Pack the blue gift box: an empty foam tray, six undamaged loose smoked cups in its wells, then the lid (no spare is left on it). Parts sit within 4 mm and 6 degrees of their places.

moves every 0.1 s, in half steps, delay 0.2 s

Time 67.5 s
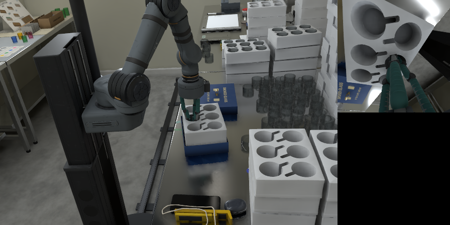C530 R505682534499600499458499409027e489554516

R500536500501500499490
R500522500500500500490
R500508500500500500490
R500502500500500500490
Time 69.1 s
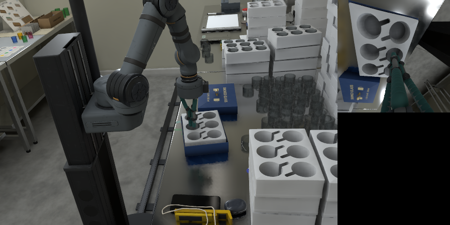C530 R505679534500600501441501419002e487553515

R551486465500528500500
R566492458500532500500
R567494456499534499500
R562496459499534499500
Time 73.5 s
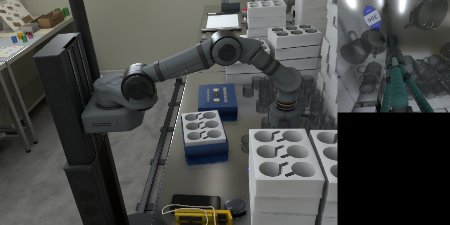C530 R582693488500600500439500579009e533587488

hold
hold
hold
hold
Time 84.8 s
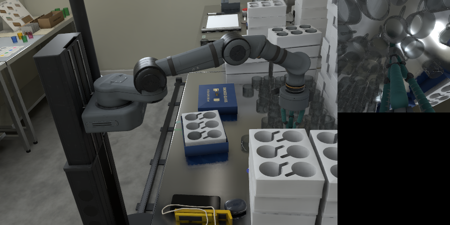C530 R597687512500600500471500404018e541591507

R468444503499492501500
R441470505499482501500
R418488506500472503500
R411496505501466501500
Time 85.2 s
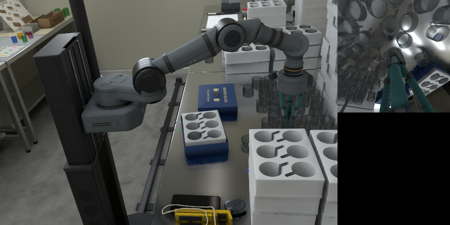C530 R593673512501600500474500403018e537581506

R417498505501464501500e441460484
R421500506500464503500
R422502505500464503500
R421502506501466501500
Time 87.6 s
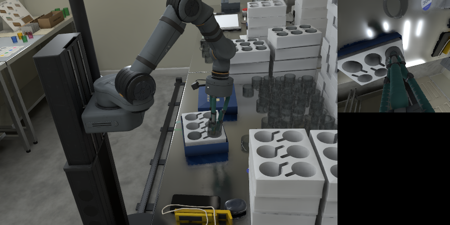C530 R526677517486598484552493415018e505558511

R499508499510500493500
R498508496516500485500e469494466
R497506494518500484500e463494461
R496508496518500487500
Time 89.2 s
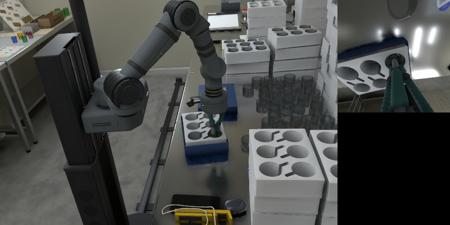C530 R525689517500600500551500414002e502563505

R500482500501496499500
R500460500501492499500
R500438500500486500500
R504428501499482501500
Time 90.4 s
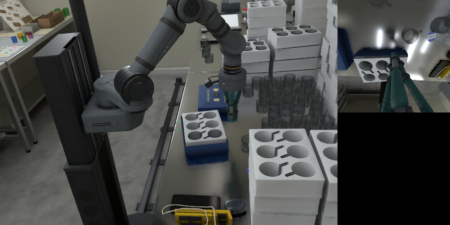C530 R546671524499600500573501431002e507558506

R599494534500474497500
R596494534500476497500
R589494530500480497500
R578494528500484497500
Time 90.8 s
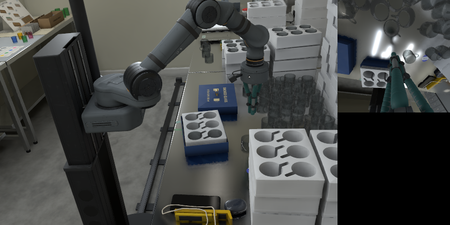C530 R567669531499600500585501447002e521565513

R557494520500490497500
R536496511500494497500
R517498505
hold
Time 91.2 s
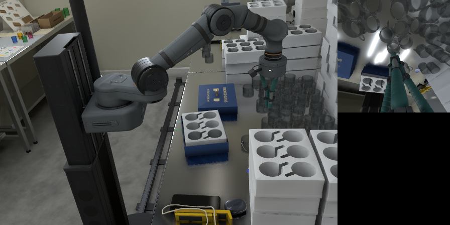C530 R584668537499600500591501458002e532574520

hold
R500500500
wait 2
R494516497
R488536495
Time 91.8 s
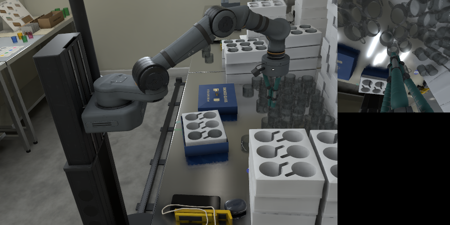C530 R586668538500600500591500459002e533575521

R486562492
R484580491e504540490
R491582495e504544493
R496570499
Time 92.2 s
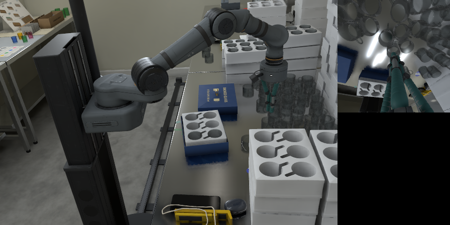C530 R584676537500600500591500459002e533578520

R500548500
R500530500501500499524
R500514500
R500506500
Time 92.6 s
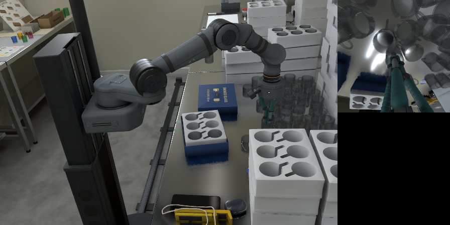C530 R583691536500600500591500459002e535587520

hold
hold
hold
hold
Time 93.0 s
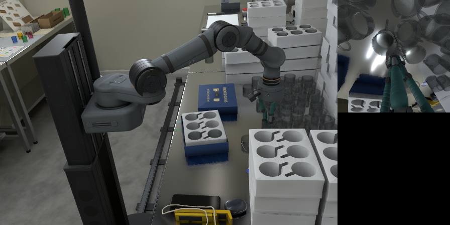C530 R583693536500600500591500459013e536588520

hold
hold
R499484501
R499460501
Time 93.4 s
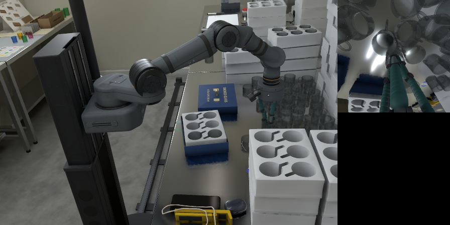C530 R583693536500600501591500459018e536588520

R499426499
R496408499499502501500
R480422501499506501500
R460448499499512501500
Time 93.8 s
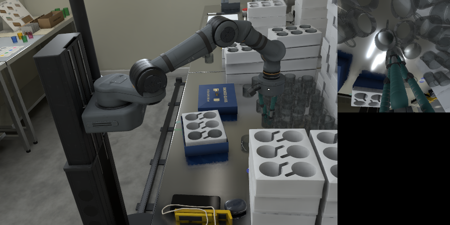C530 R583684536501600500591500459018e533582519

R433472496500522500500
R414490497500532500500
R408498497499536501500
R412500498500538503500
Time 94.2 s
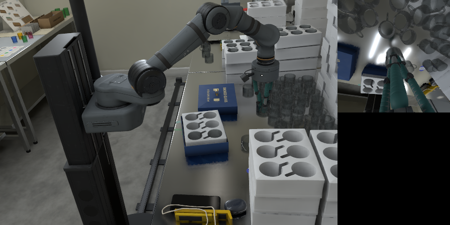C530 R574672536501600500587499451018e525570517

R412502498500538503500e441470484
R406500495500536503500e444476487
R401502496495530506500e453476501
R404504498488522510500e462482514
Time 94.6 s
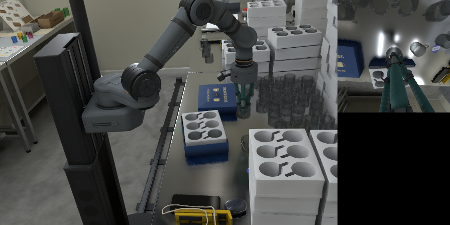C530 R555672536501600500569499428018e512562514

R415508501481516515500
R428508502478512518500
R448504501484508515500
R465504500489506509500
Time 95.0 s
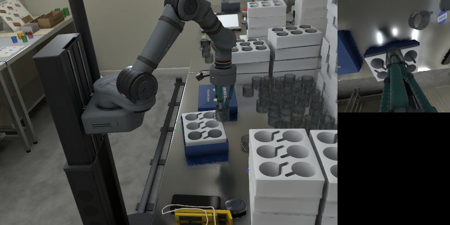C530 R534673535495600492555496417018e503558516

R482502499
R494500500
hold
hold
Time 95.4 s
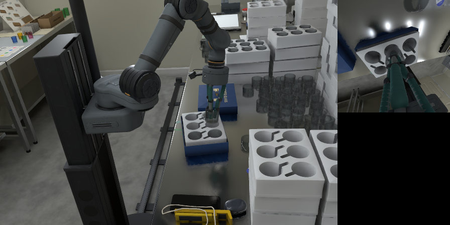C530 R525673535487598484552492415018e503558521

hold
R501512501501498501500
R504524501
R506520503500498500500
R506510505
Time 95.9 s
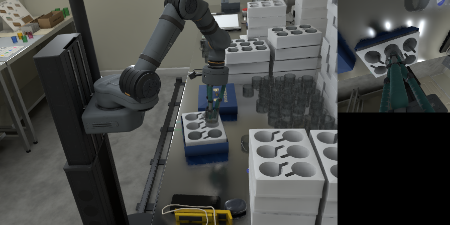C530 R525674535487598484552493415018e504559521

R503508506
R500508500503500497500
R499508499510500493500
R497506497516500488500
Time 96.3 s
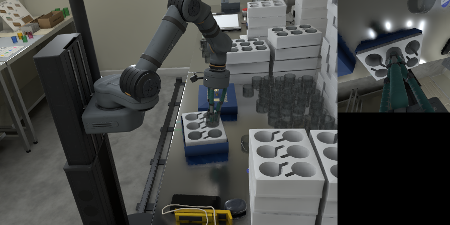C530 R526678536487598484553493415018e506561523

R497506494519500485500
R497510494518500487500
R497522497511500491500
R499534499506500497500
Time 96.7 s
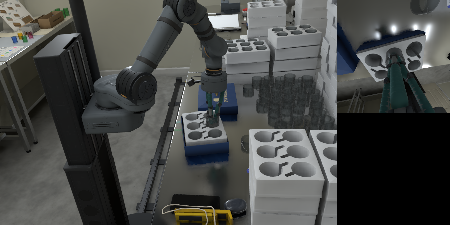C530 R526679535495600494552498415018e501559517

R499540499501500499500
R500536497501500499490
R500522500500500500490
R500508500500500500490
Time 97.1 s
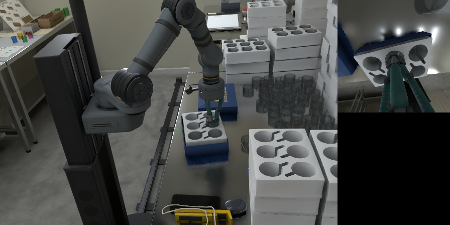C530 R525686535500600500552500415018e501562516

R500502500500500500493
R500500500500500500495
R500500500500500500495
hold
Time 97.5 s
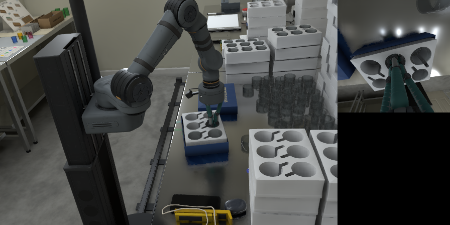C530 R525689535500600500552500415004e502564517

hold
hold
R500482500500498500500
R500460500500496500500
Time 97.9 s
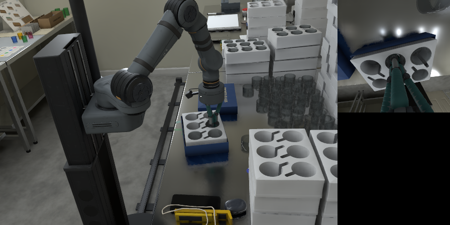C530 R525689535500600500552500415002e502564517

R500438500500494500500
R504428504500492500500
R520442513499492501500
R541466527499492501500
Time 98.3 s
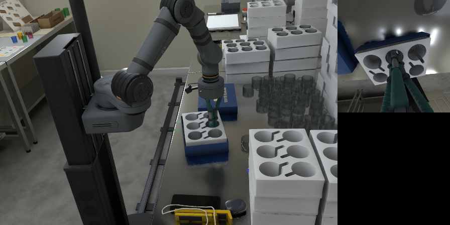C530 R525681535500600500555500416002e499558515

R564484543500492500500
R579492553500492500500
R584494556500490500500
R586494557500488497500
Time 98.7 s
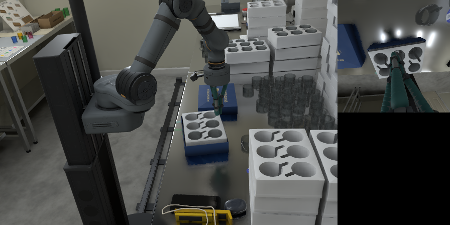C530 R534672540500600500560500420002e501556516

R587494556500488497500
R586494557500488497500
R586496557501488499500
R586494557501488499500
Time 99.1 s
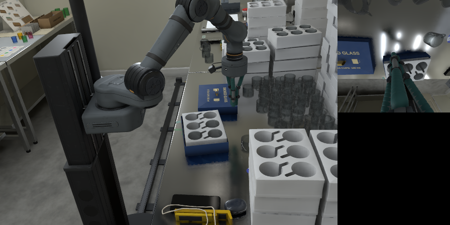C530 R553670553499600500566500425002e514563525

R586494557500488497500
R584494556501490496500
R580494552501492496500
R573494545500492497500
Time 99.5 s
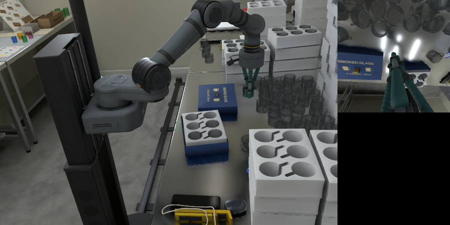C530 R571669565498600500573501432002e526573537

R552496535500494497500
R532498521
R514498508
hold
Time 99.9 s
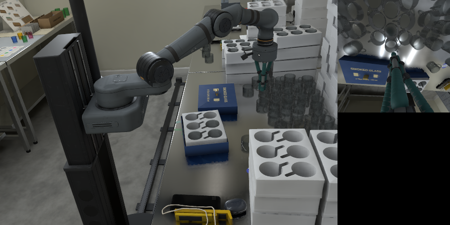C530 R586668575499600500577501436002e535585548

R503500500
hold
hold
hold
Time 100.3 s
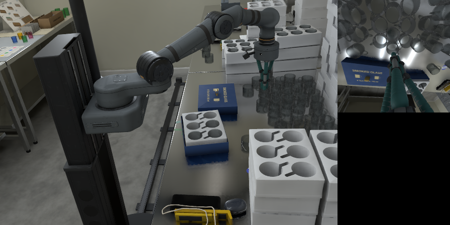C530 R588668576500600500577500436002e536587550

R499516499
R496536499500498500500
R494564500500496500500
R494582503
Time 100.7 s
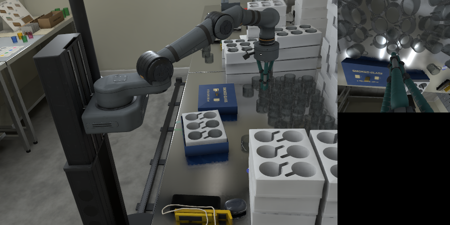C530 R588669576500600500577500436002e536587550

R497582503
R500570500501498499500e507546495
R501548499
R501528499503500500524
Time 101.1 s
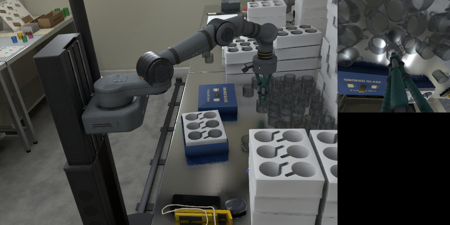C530 R587685576500600499578500437002e537595550

R500514500
R501506501500500500500
R500502500
hold
